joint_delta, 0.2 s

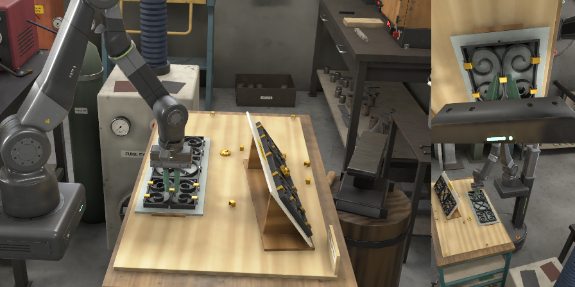R joints -27 36 111 0 33 -63, 418 111 45, 0 0 -100, -100 -1 0, 15. Torso joints 501. Base. Camera 577 -1251 858, -3 90 -44, 100 4 3

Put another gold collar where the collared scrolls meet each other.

R500502500500498500515 B500500500
